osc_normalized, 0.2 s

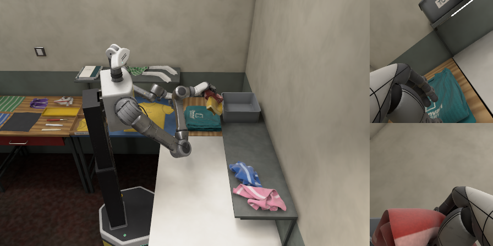R 626 -40 543, 74 6 -67, 67 5 74, 19, tips 13 19 135, 26 54 136, 5 56 137, -12 58 131. L 482 325 220, 25 -4 -97, -95 16 -25, 28, tips 15 -29 134, 25 -73 136, 6 -73 135, -11 -73 131. Base. Camera 28 -1485 1485, 22 77 -61, 96 -27 0

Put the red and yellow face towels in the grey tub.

[0.180, 0.059, 0.013, -0.003, -0.004, -0.090, 0.91, 0.000, 0.000, 0.000, 0.000, 0.000, 0.000, 0.000, 0.000, 0.000, 0.000, 0.000, 0.000, 0.000, 0.000, 0.000, 0.000, 0.000, 0.000, 0.46, 0.000, 0.000, 0.000, 0.000, 0.000, 0.000, 0.000, 0.000, 0.000, 0.000, 0.000, 0.000, 0.000, 0.000, 0.000]
